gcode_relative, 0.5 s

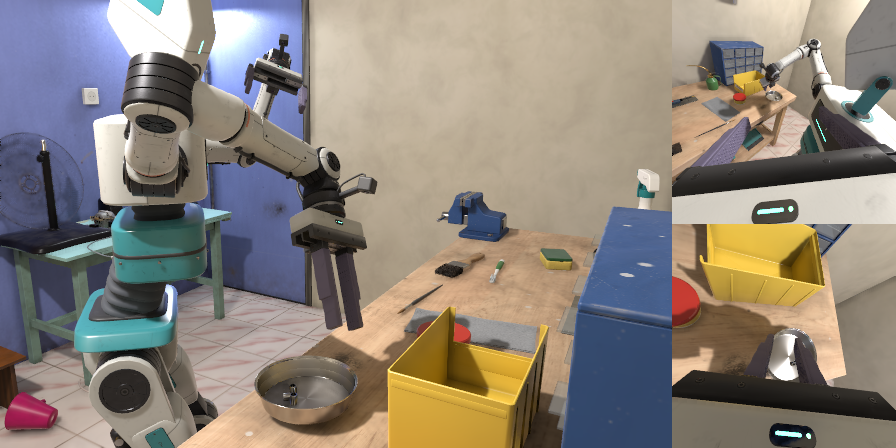R 320 -534 118, 1 -60 -80, -81 -48 35, 38. L 327 104 437, -18 -91 -38, -94 4 35, 128. Camera 110 -1253 449, 26 94 -24, 96 -26 0

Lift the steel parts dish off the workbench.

T1 G91 G1 X-3.6 Y31.0 Z-36.7 A-0.1 B-0.4 C0.0 S38.0
